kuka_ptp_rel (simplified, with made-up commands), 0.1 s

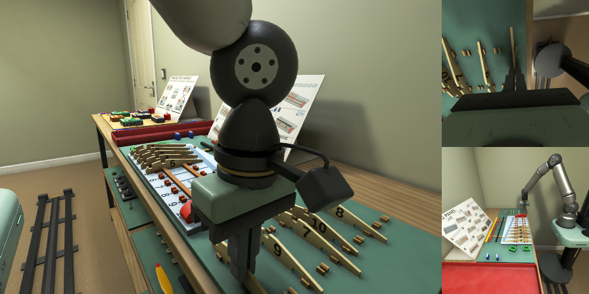R joints 32 24 -5 116 3 40 52, 405 -267 35, 0 -1 -100, -100 0 0, 3. Torso joints 489. Camera 265 -420 250, 54 78 -30, 82 -57 1

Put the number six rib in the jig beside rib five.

PTP_REL {A1 -0.05, A2 -0.57, A3 -0.08, A4 -0.11, A5 -0.05, A6 0.67, A7 0.01}
GRIP(0.0)
